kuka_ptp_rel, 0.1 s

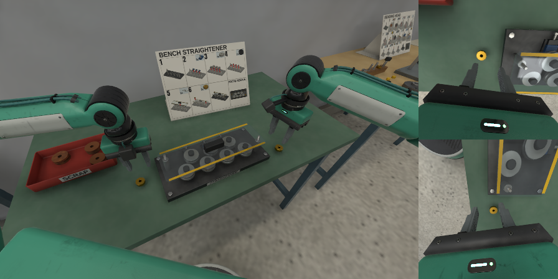R joints 87 35 -79 103 90 -99 -70, 570 -132 131, 0 1 -100, 68 73 1, 44. L joints 94 70 -91 138 93 -91 96, 389 284 104, 0 0 -100, 48 -88 0, 44. Torso joints 585. Camera 133 17 527, 68 13 -72, 19 -98 0

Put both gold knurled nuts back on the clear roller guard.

R: PTP_REL {A1 -1.37, A2 0.33, A3 -0.54, A4 -1.52, A5 -1.37, A6 1.46, A7 -6.10}
L: PTP_REL {A1 -1.56, A2 1.45, A3 -0.79, A4 0.64, A5 -2.46, A6 1.53, A7 1.58}
